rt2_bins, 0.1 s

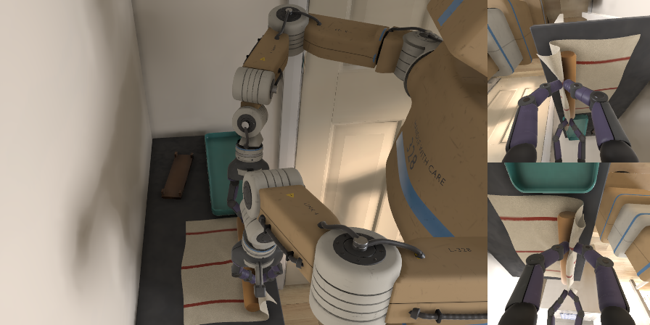R 405 -157 61, 5 26 -96, -100 0 -5, 0, tips 0 -5 147, 0 11 147. L 408 27 74, 4 -26 -97, 100 1 4, 0, tips 0 -1 145, 0 -17 146. Base. Camera 466 608 828, -6 -78 -62, -100 7 0

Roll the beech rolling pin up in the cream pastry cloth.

0 135 128 127 128 125 128 255 128 128 128 128 128 128 138 128 125 127 124 128 255 128 128 128 128 129 128 128 128 128
